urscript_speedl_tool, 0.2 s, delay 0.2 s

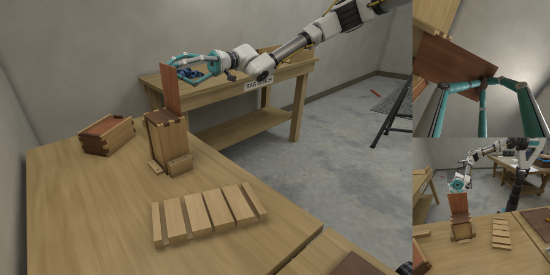R -110 155 701, -84 -3 -55, 1 -100 5, 16, tips 0 -7 199, 15 11 200, -14 12 200. Base. Camera 1266, -3 49 87, 100 6 0

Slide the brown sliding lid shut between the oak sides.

speedl(in_tool([-0.008, -0.202, -0.009, 0.00, 0.00, 0.00]), a=5)
rq_move(231)
set_thumb([0.000, 0.000, 0.000])
set_index([0.000, 0.000, 0.000])
set_middle([0.000, 0.000, 0.000])
set_base([0.000, 0.000, 0.00])
